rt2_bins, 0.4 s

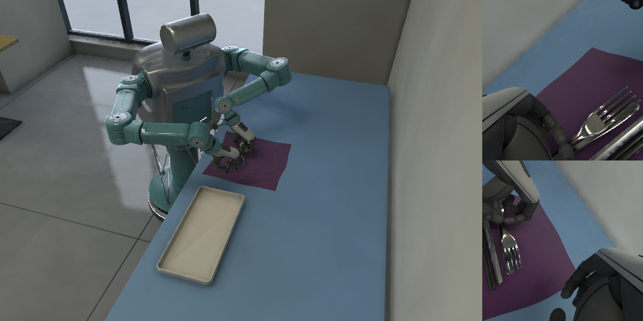R 606 -103 82, 0 0 -100, 38 93 0, 8, tips 18 31 106, 18 63 108, 6 44 74. L 502 47 23, 4 -6 -100, -83 -55 0, 0, tips 18 -36 107, 19 -51 107, 6 -45 63. Base. Camera 1503 -693 1060, -61 44 -66, 58 81 0

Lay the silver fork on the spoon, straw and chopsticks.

0 128 128 128 128 128 128 235 128 128 128 128 128 128 128 128 128 128 128 121 128 128 128 255 128 133 131 128 125 129 128 128 128 128 128 128
